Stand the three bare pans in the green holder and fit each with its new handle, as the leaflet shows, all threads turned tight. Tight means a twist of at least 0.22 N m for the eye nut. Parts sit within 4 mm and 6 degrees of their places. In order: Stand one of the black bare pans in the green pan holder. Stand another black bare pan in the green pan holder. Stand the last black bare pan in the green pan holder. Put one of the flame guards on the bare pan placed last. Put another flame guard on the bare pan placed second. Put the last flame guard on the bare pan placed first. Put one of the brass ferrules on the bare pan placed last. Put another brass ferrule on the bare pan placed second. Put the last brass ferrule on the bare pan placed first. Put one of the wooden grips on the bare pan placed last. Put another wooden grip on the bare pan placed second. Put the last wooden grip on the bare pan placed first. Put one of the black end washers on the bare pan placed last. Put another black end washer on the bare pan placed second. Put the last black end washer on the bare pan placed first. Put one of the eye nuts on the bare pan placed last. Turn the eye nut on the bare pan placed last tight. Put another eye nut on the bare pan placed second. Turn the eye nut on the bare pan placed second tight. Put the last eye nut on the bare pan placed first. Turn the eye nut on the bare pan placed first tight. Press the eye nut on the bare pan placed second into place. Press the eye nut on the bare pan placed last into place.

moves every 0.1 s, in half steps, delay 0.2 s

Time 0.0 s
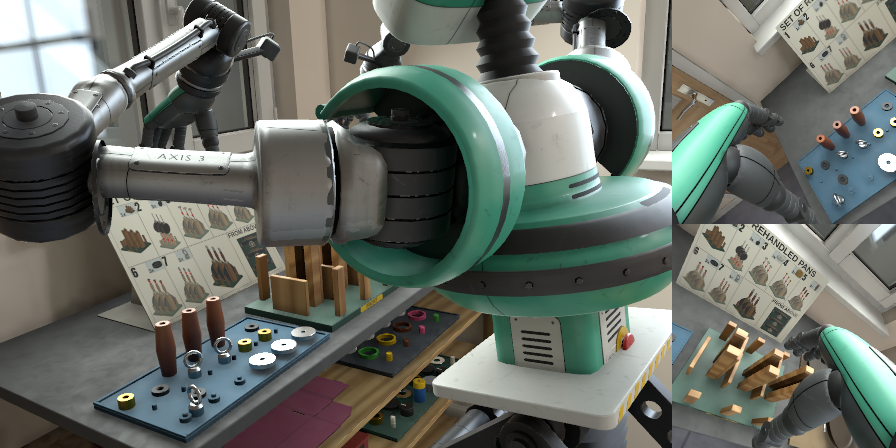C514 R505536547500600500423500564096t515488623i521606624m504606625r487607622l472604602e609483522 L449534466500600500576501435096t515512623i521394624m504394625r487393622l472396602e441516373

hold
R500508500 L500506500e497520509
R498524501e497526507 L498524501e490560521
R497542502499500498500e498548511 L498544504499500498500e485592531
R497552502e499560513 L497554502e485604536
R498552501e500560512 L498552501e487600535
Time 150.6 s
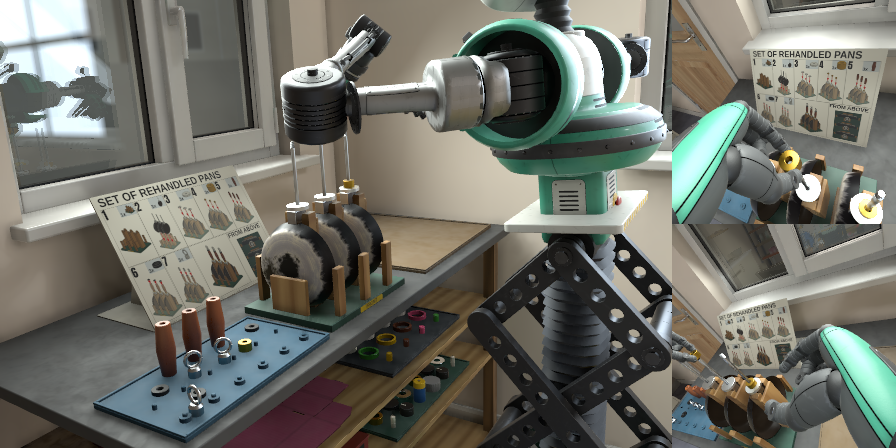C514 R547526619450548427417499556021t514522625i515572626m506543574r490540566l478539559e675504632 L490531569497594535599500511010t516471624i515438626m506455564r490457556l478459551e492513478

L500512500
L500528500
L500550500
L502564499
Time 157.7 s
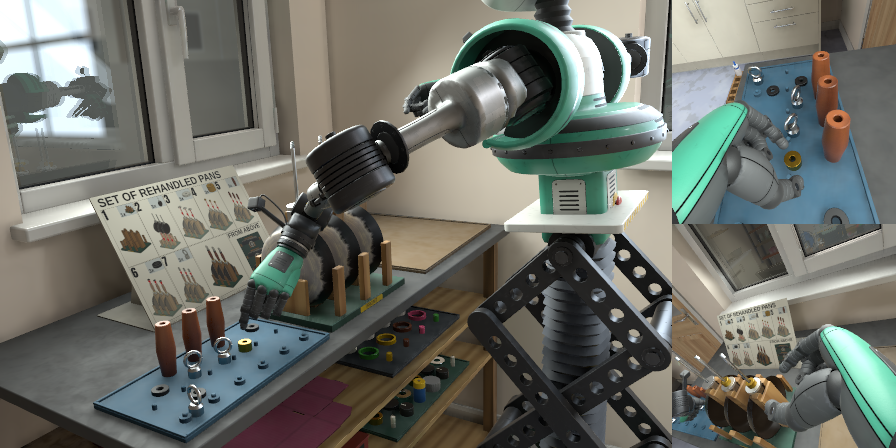C514 R547526619450548427417499556021t514522625i515572626m506543574r490540566l478539559e675504632 L455607508458590511526500597021t515478624i515428626m507457574r490460566l479461560e504533453

L493538490
L498520497
L501506502
hold
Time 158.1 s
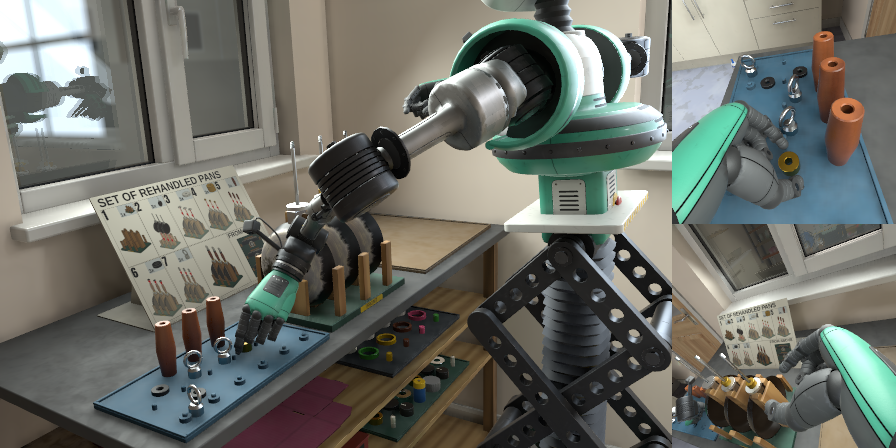C514 R547526619450548427417500556021t514522625i515572626m506543574r490540566l478539559e675504632 L453616505458590511526500597021t515478624i515428626m507457574r490460566l479461560e505536453

hold
Lt499497500i500505500
Lt500492500i501510500
Lt500488500i501513500
Lt500489500i501508499
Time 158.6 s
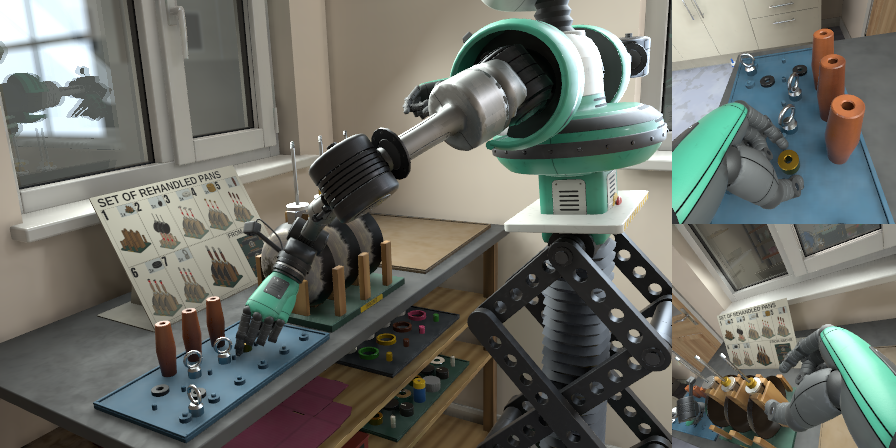C514 R547526619450548427417499556021t514522625i515572626m506543574r490540566l478539559e675504632 L453617505458590511526500597021t515478624i515428626m507457574r490460566l479461560e505536453

Lt499500500i500504499
L499502498t500494498i501510497m500500499r500500499l500500499
Lt500489496i502516495m500500497r500500497l501500497
Lt500487496
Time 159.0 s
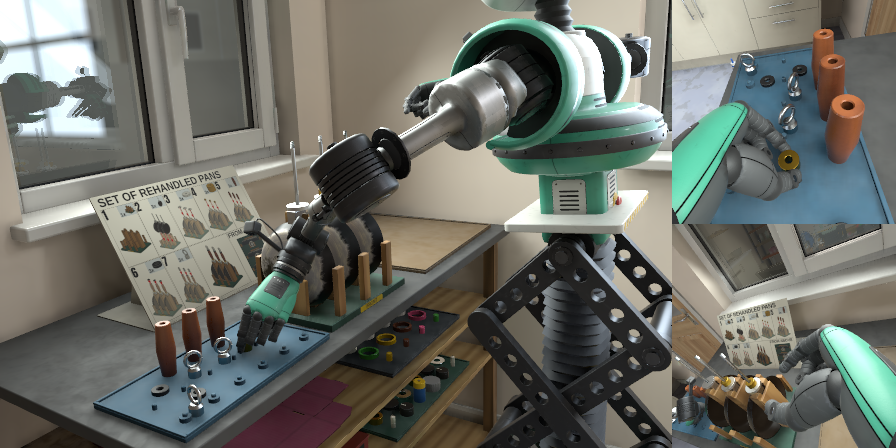C514 R547526619450548427417499556021t514522625i515572626m506543574r490540566l478539559e675504632 L453617505458590511526500597010t516471625i515436626m507456574r490460566l479461560e505536453

Lt501488496i502511496m500500497r500500497l501499497
Lt500492498i501507498m500500497r500500497l501500497
Lm500500497r500500497l500500498
Lm500500497r500500497l500500498
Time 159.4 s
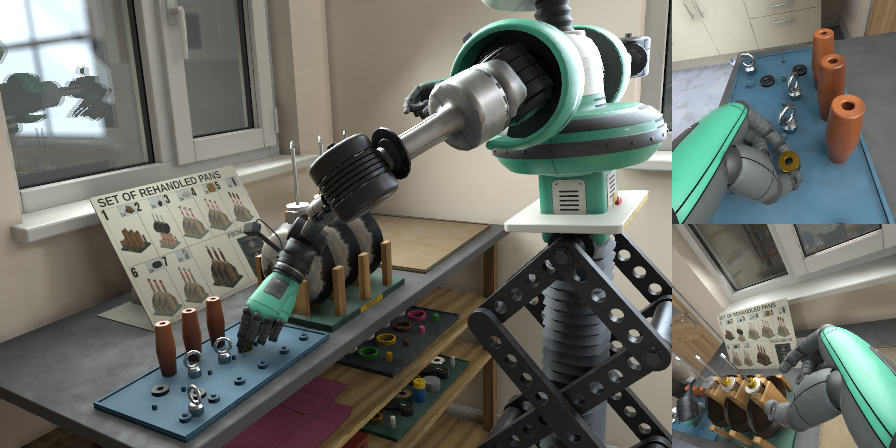C514 R547526619450548427417499556021t514522625i515572626m506543574r490540566l478539559e675504632 L453617505458590511526500597009t516472624i515439625m507456571r490460562l479460556e505536453

Lm500500497r500499497l500500498
L500498500
L500486500m500500497l500499498
L500466500
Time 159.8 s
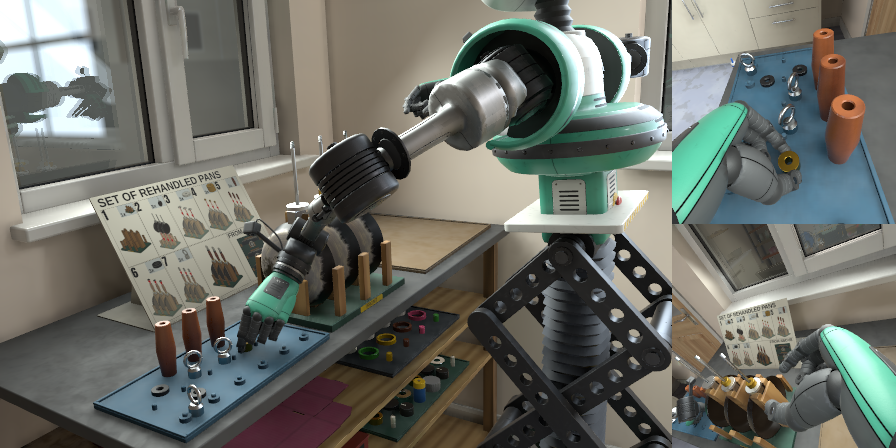C514 R547526619450548427417499556021t514522625i515572626m506543574r490540566l478539559e675504632 L453617505458590511526500597010t516472624i515438626m507456567r490460559l479460553e505536453

L502438503500504500500m500499498r499499499e498470482
L504416509500510500500e499460477
L510404520499516498500t501491498i502509498r500499499l500499500
L515402531500520500500t501489497i502511497m500500499r500499499l500499499
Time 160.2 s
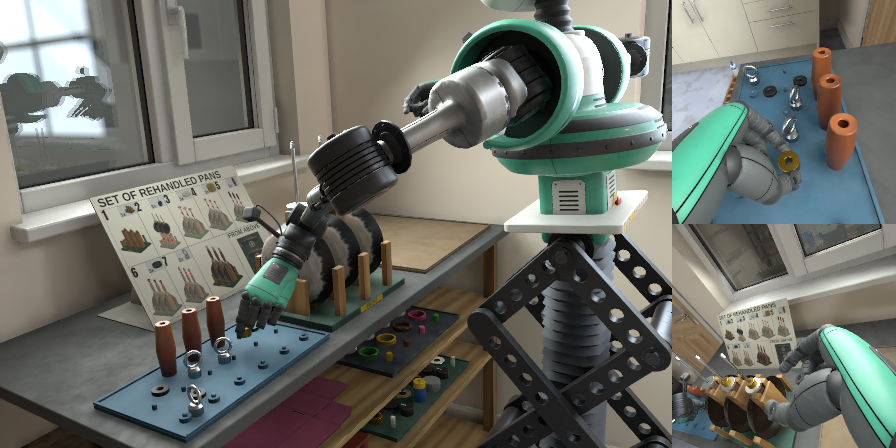C514 R547526619450548427417500556021t514522625i515572626m506543574r490540566l478539559e675504632 L453608505458590512528500596010t515472624i515438626m507455564r490459558l478459552e505533451

L520404537500522500500t501487497i502512496
L521406544500522500500t501486496i502514495r500499499
L522408545500520500500t501484495i502515494
L523408547500520500500t501482495i502517494
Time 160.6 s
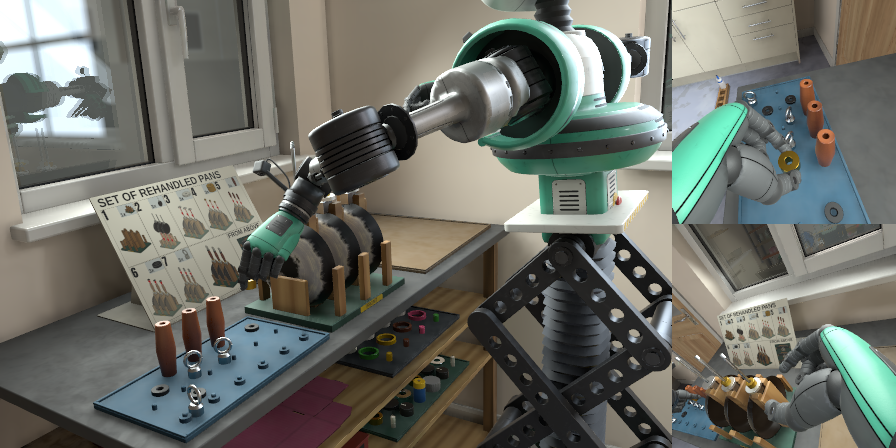C514 R547526619450548427417499556021t514522625i515572626m506543574r490540566l478539559e675504632 L457587512461590518541500591010t515472624i516439626m507455563r490458557l478458551e505526447

L522406545500522500500e489476509
L522408545500522500500t502483495e487474513
L522408545500522500500
L523408547500522500500
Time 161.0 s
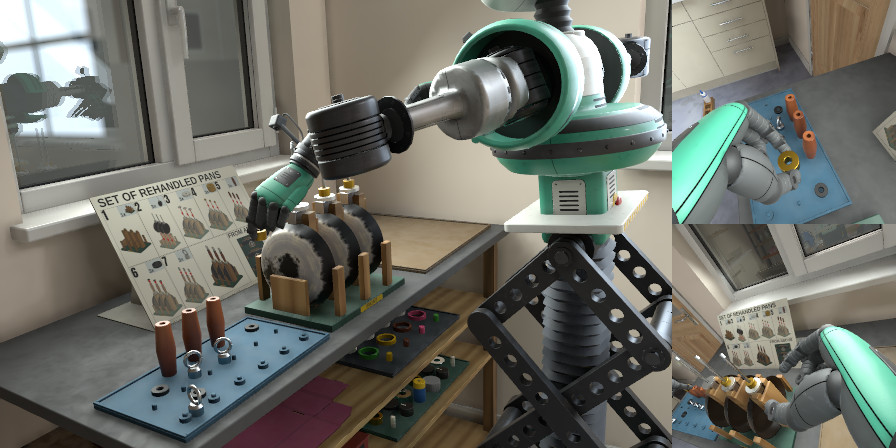C514 R547526619450548427417500556021t514522625i515572626m506543574r490540566l478539559e675504632 L462567522464590524555500583009t515471624i515438625m507455563r490457556l478458551e504522448

L523408547500522500500t501486496i502514495
L523406547500522500500t501487496i502513496
L524408549500522500500t501489497i502511497e481466536
L525410550500522500500t501491498i502509498e482448538
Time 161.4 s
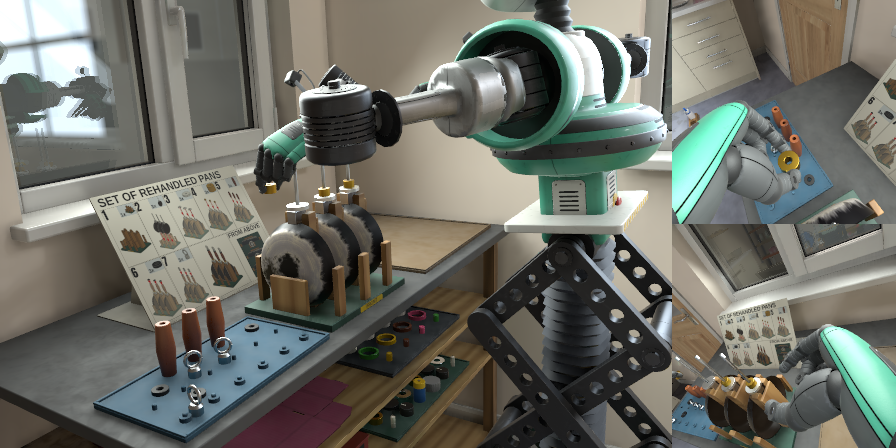C514 R547526619450548427417499556021t514522625i515572626m506543574r490540566l478539559e675504632 L467548531468590529568500574009t515471624i515438625m507455563r490457556l478458551e501518452

L528418554500520500500t501493498i501508498e483440540
L529430555500520500500e486446540
L525456550500514500500e487464539
L520484542502508499500e491476534
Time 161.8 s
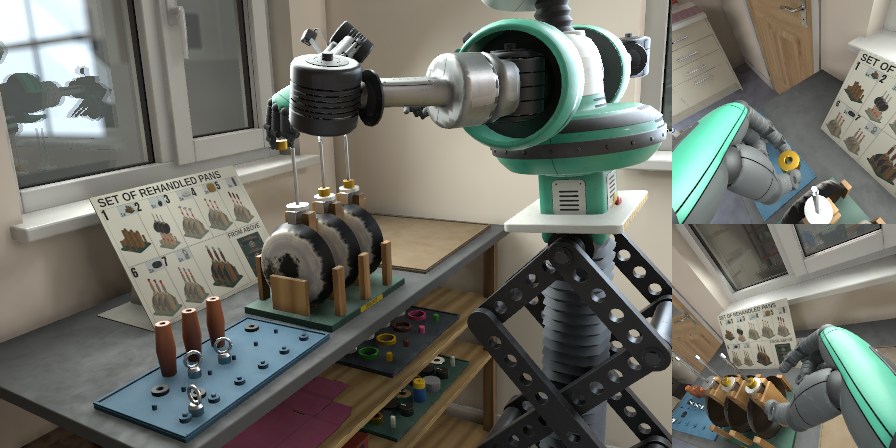C514 R547526619450548427417500556021t514522625i515572626m506543574r490540566l478539559e675504632 L473530542472590533578501563010t516471624i515438626m507455563r490457556l478458551e497508460

L512504526502504499500e496486519
L504508509e501490504
Le502496499
hold
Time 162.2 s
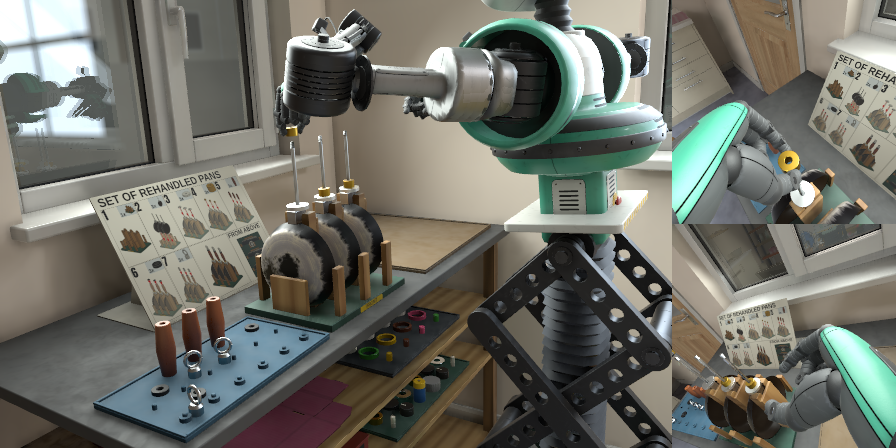C514 R547526619450548427417500556021t514522625i515572626m506543574r490540566l478539559e675504632 L477527550475590535581501558010t516472624i515438626m507455563r490457556l478458551e495502466

L502498499
hold
hold
L500500500
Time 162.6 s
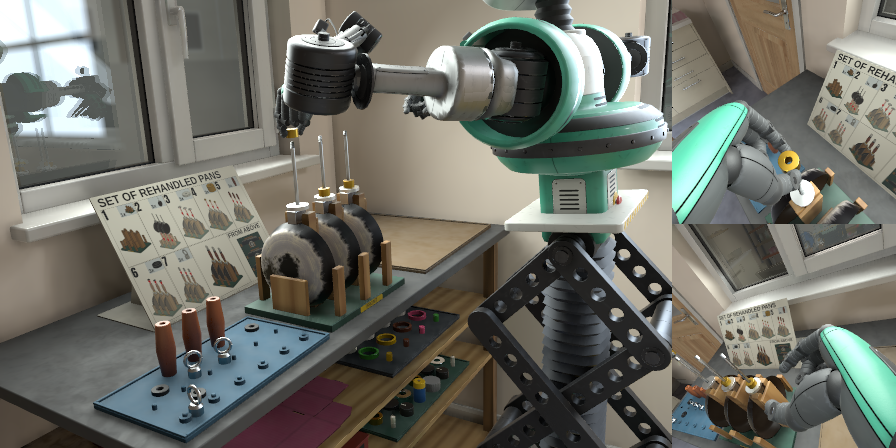C514 R547526619450548427417499556021t514522625i515572626m506543574r490540566l478539559e675504632 L477527550475590535582500558010t516472624i515438626m507455563r490457556l478458551e495502466

hold
hold
L500500500
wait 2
L500502500
L500504500
L499506498e502492492
L498508497503500501500e505488490
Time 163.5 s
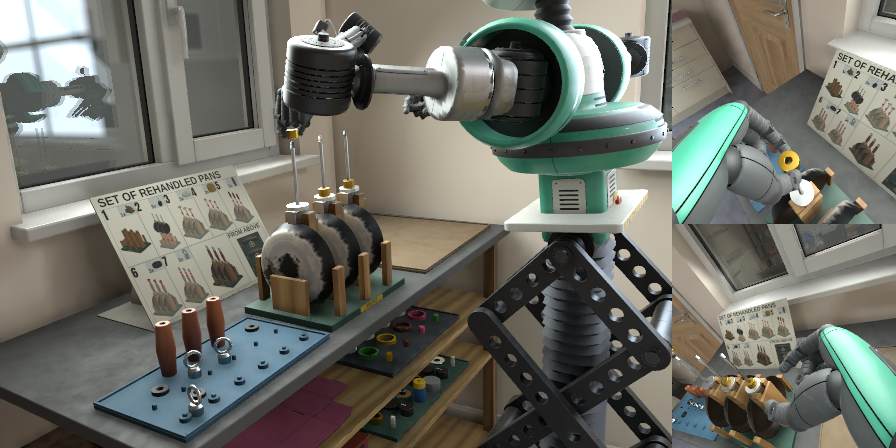C514 R547526619450548427417499556021t514522625i515572626m506543574r490540566l478539559e675504632 L477528550475590535582500558010t516472624i515438626m507455563r490457556l478458551e495502466

L499508498
L499508498
L500510500
L500508500
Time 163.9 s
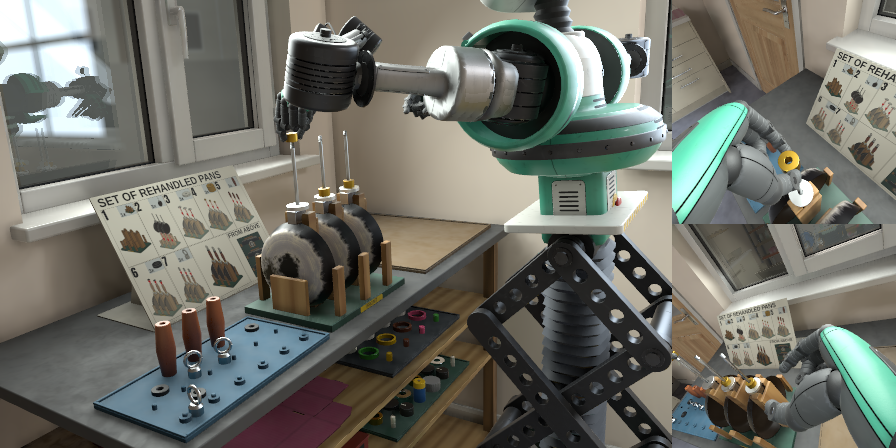C514 R547526619450548427417499556021t514522625i515572626m506543574r490540566l478539559e675505632 L477530550474590536582500558010t516472624i515438626m507455563r490457556l478458551e496501465

hold
L500502500
hold
hold
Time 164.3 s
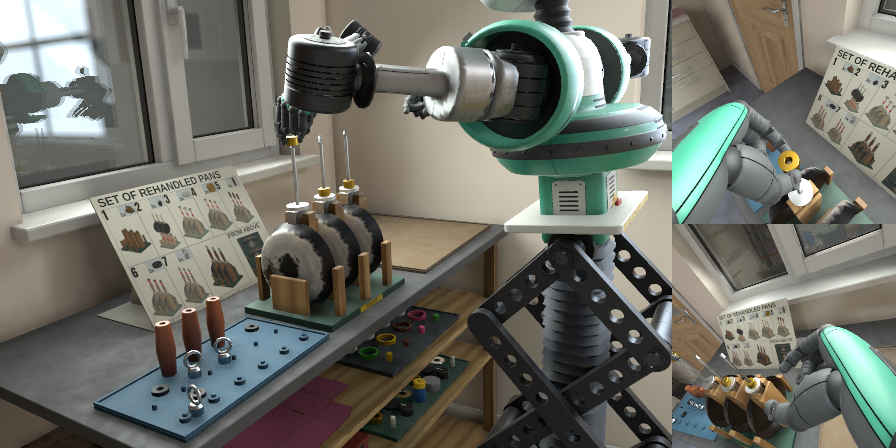C514 R547526619450548427417500556021t514522625i515572626m506543574r490540566l478539559e675505632 L477531550474590536582500558010t516472624i515438626m507455563r490457556l478458551e496502465

hold
L502512499
L502530499
L501550502
L501562502
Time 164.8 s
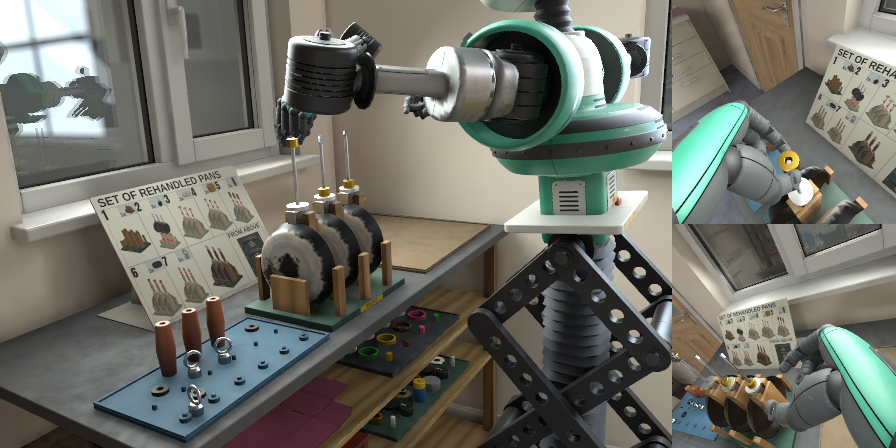C514 R547526619450548427417499556021t514522625i515572626m506543574r490540566l478539559e675505632 L477533550474590536582500558010t516472624i515438626m507455563r490457556l478458551e495502464

L501570502
L500572500e500520500
L500570500
L500564500t500492498i502509497
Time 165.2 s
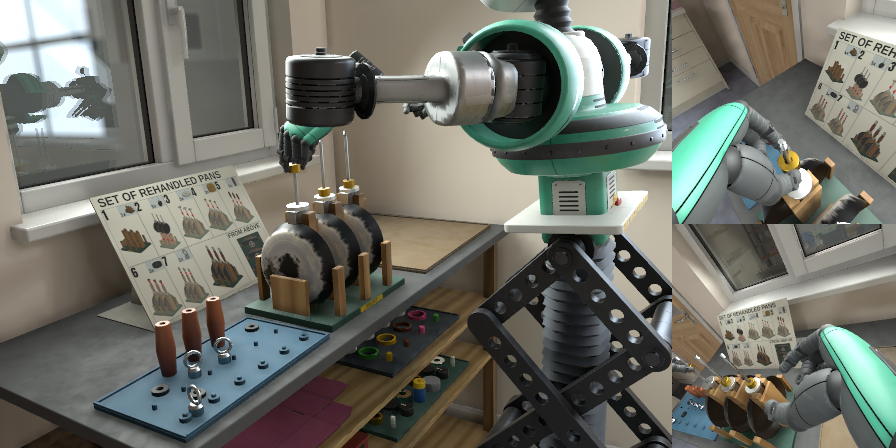C514 R547526619450548427417500556021t514522625i515572626m506543574r490540566l478539559e675505632 L477547550475590536582500558010t516472624i515438626m507455563r490457556l478458551e495507464

L503554501
L501538502
L500522500i501508498
L502512499t500494499i500506499
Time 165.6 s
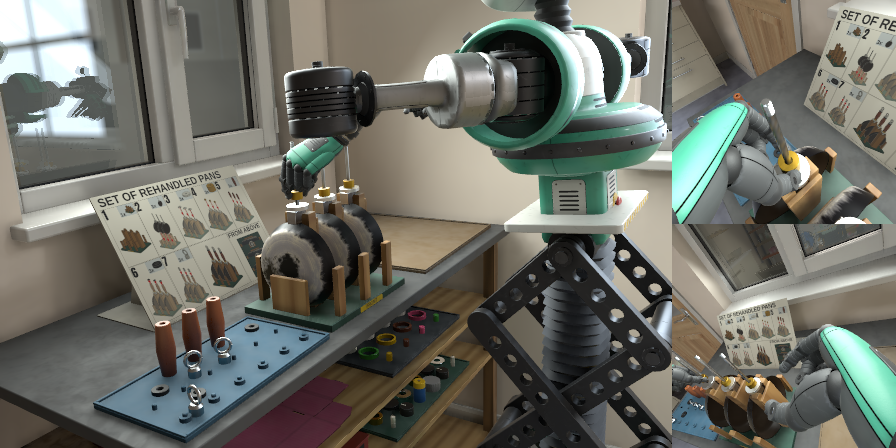C514 R547526619450548427417500556021t514522625i515572626m506543574r490540566l478539559e675504632 L477559550475590536582500558010t515472624i516438625m507455563r490457556l478458551e495511464

Lt500498500i500502500
Lt500501500i500500499
Lt500502500i501499500
Lt499502500i500498500
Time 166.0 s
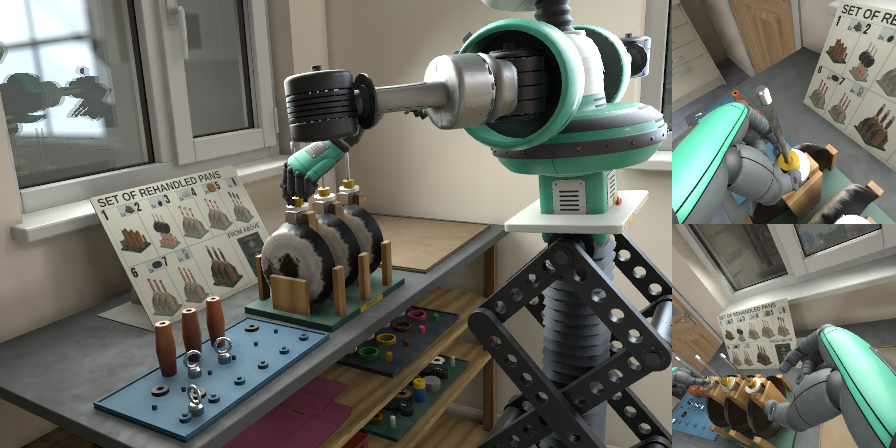C514 R547526619450548427417499556021t514522625i515572626m506543574r490540566l478539559e675504632 L477561550474590536582500558011t516472624i516437626m507455563r490457556l478458551e495513464

Lt499503500i500498500
Lt499507500i500493500m500500502r500501501l500501501
Lt499509500i500491499m500501506r500502504
Lt498508500i499494500l501502505
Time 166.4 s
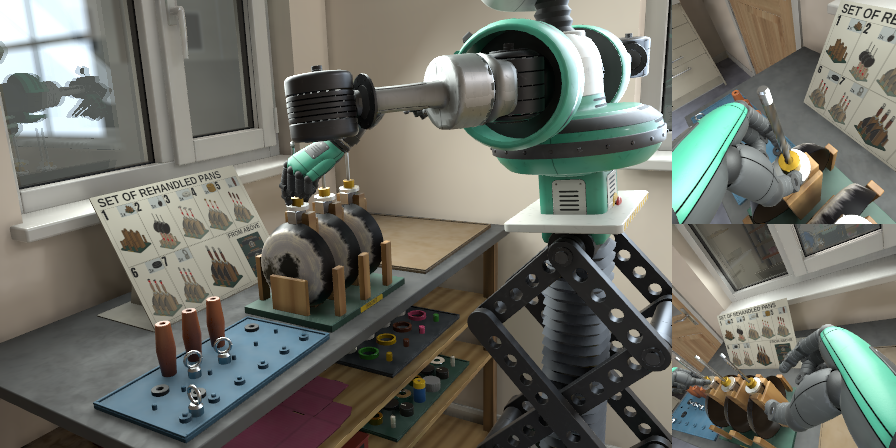C514 R547526619450548427417499556021t514522625i515572626m506543574r490540566l478539559e675504632 L477561550475590536582500558014t516474624i516435626m507455563r490457556l478458551e495513464

Lt498506500m499500506r500501507l501501504
Lt499499500m499500505l501502504
Lt500496500m500500504r500500504l500500504
Lm500500502r500500502
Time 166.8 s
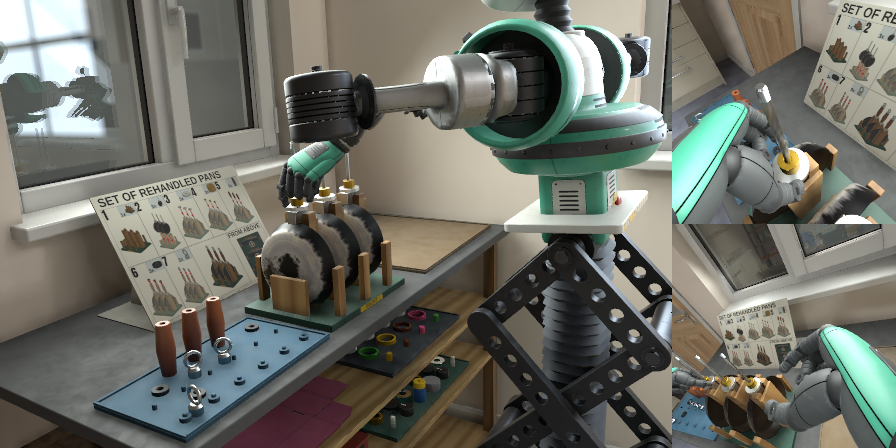C514 R547526619450548427417500556021t514522625i515572626m506543574r490540566l478539559e675504632 L477562550475590536582500558027t514483624i515427626m506456570r490460563l479461555e495513464

Lm500500502l500500502
Lr500500501
L500496500
L500482500
L500462500
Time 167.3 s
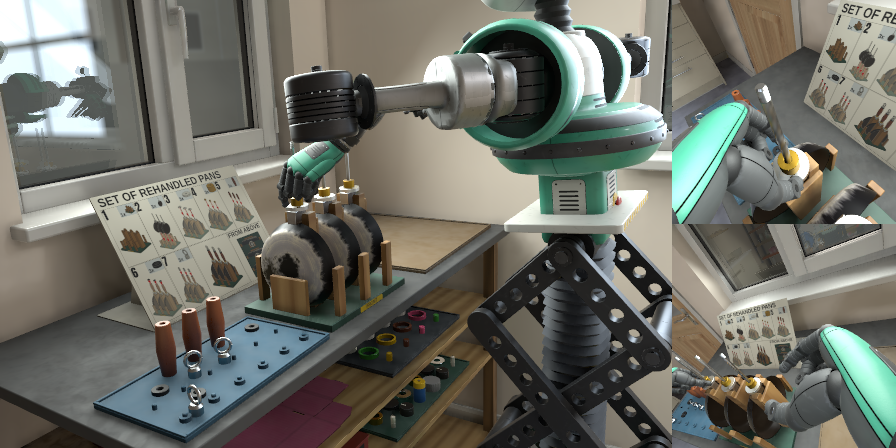C514 R547526619450548427417499556021t514522625i515572626m506543574r490540566l478539559e675504632 L477562550475590536582500558022t515479624i515427626m506457574r490460566l478461559e495513465

L499430498e501470494
L498404497e502458496
L498390497
L495392492t500502500i500498499
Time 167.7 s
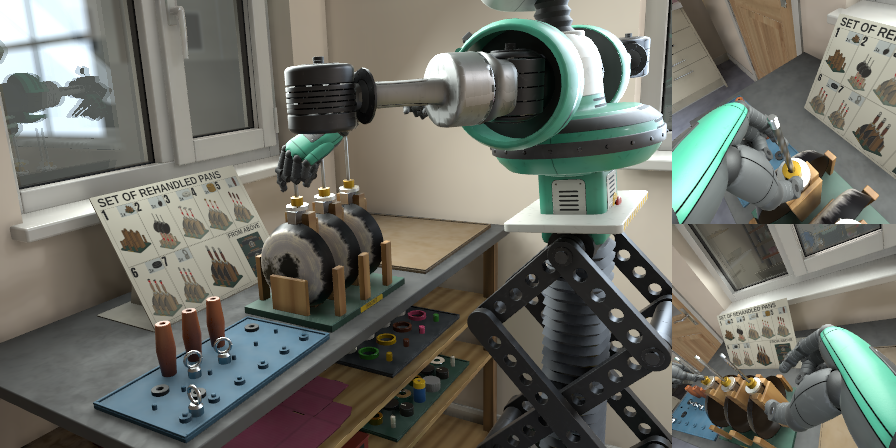C514 R547526619450548427417499556021t514522625i515572626m506543574r490540566l478539559e675504632 L477551550474590537582500558022t515479624i515427626m506457574r490460566l478461559e495510464

L481410479
L469436463i500498500
L457488449
L451534439
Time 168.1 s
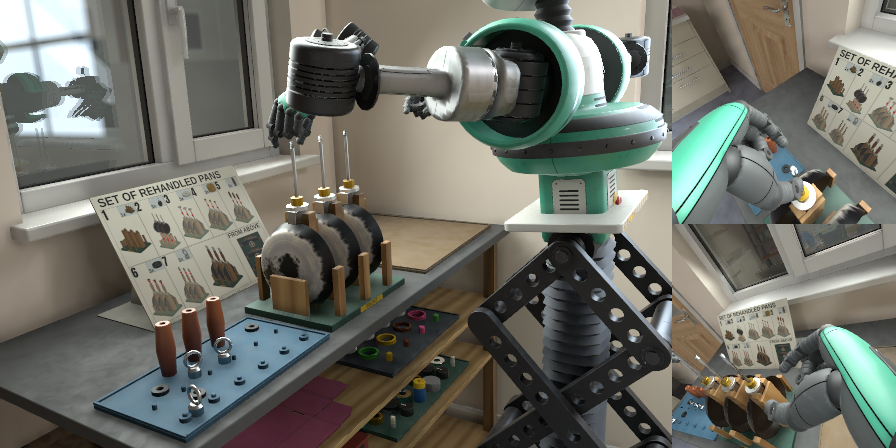C514 R547526619450547427417500556021t514522625i515572626m506543574r490540566l478539559e675504632 L475531547475590536582500558025t515481624i515426625m506457574r490460566l478461559e496503462

L447568437499500498500
L451580439
L453586442
L455588446498500501500
